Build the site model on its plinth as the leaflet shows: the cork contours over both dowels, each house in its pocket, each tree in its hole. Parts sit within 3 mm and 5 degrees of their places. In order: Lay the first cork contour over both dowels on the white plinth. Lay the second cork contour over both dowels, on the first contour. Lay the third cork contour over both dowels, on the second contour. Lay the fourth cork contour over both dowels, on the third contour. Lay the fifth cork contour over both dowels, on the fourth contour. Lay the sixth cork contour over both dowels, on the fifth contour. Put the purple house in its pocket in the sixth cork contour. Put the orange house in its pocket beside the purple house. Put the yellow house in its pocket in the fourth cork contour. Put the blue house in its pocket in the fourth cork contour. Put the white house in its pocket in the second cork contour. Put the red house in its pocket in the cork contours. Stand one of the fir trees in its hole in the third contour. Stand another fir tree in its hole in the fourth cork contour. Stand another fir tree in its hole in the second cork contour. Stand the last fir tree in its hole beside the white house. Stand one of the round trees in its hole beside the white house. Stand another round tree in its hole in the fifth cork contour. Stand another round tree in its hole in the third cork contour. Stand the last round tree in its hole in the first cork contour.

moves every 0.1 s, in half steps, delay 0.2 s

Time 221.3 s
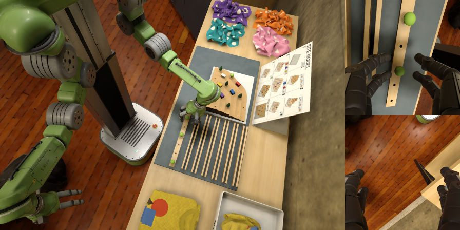C564 R403698257500600500591500541126t518426647i518574647m482574647r482426647e409661329 L524738362471596494405472515039t519528647i518473647m482472647r482528647e487670419

hold
hold
L501500504
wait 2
L499498504
hold
L499500502t500497500i500503500m500503500r500497500
L501508503t500492500i500509500m500509500r500491500
L501514504t500499500i500502500m500503500r500498500
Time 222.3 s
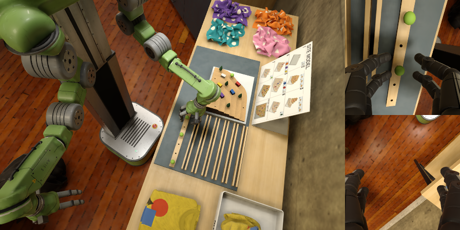C564 R403698257500600500591500541126t518426647i518574647m482574647r482426647e409661329 L524738362471596494405472515039t519528647i518473647m482472647r482528647e487670419

L501518504t500496499i500506498m500506498r500494498
L499516502t500496500i500504500m500504500r500496500
L499512502t500496500m500504500
L499508504t500496501i500503501m500503501r500497501
